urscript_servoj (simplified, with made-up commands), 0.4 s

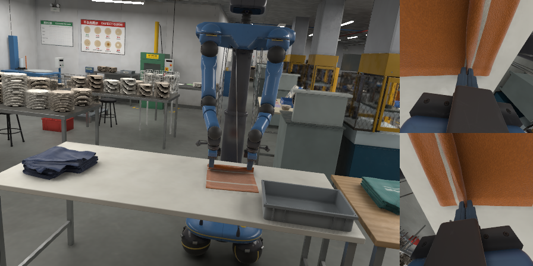R joints -15 19 57 3 -94 -80, 450 -105 49, -31 -3 -95, 94 9 -32, 6. L joints -13 11 69 5 -97 -72, 413 118 48, -31 -3 -95, -95 -9 31, 4. Torso joints 839. Base. Camera 2190 28 687, -96 -12 -25, -14 99 8
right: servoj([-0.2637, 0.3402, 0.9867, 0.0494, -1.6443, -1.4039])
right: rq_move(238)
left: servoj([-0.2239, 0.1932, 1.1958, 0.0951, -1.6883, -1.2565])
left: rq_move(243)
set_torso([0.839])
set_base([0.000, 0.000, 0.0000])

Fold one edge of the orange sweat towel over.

right: servoj([-0.2524, 0.4724, 0.7116, 0.0532, -1.5248, -1.4226])
right: rq_move(235)
left: servoj([-0.2070, 0.2830, 1.0152, 0.0970, -1.6239, -1.2801])
left: rq_move(248)
set_base([0.000, 0.000, 0.0002])
